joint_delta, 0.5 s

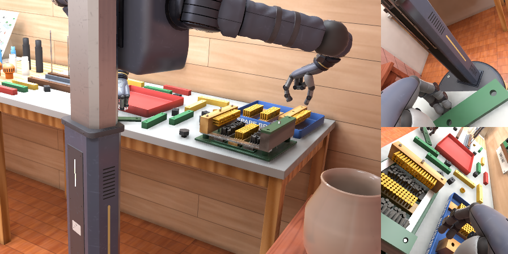R joints 77 41 -89 69 121 -72 -84, 566 -203 152, 0 0 -100, -21 98 0, 46, tips 14 16 124, 24 77 125, 6 77 125, -10 40 66, -22 39 59. L joints 74 85 -128 119 105 -51 -114, 184 331 19, -1 0 -100, 62 78 0, 38, tips 15 -20 124, 24 -73 125, 6 -73 125, -10 -42 56, -22 -42 51. Torso joints 740. Base. Camera -775 -1063 561, 66 68 -32, 73 -68 6

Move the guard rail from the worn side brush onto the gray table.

R499497500494501498498500t500500500i500500500m500500500r500500499l500500500 L550524584615490437675513t500506500i500493500m500493500r500501507l501502506 B500500500
